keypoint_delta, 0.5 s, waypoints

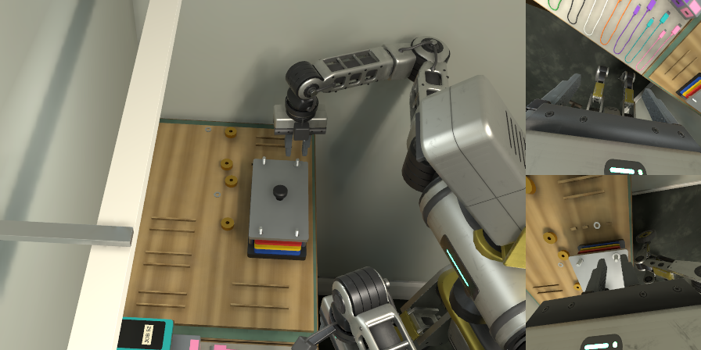R 121 1157 1056, 0 100 0, 100 0 6, 26. L 164 1028 487, 0 100 0, -31 0 95, 110. Base. Camera 2103, 3 76 65, 100 -4 0

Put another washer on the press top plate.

R469552548 L500500500 B500500500
